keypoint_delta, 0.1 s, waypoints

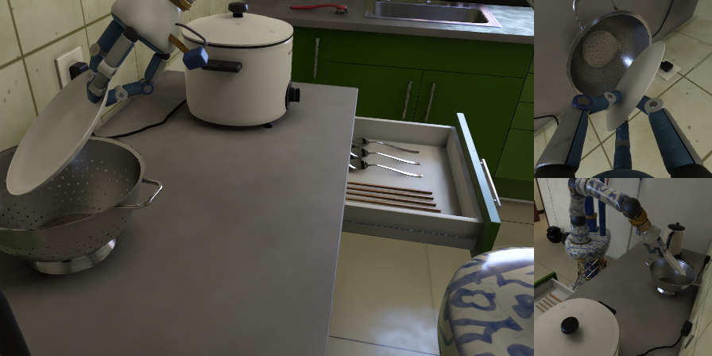R -212 240 583, -60 75 -26, -68 -66 -31, 0, tips 0 -10 145, 3 2 146, -6 2 146. Camera 1259, 1 53 85, 100 -2 0

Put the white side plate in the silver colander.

R491515497541533518489495494t500524484i468482470m530484473
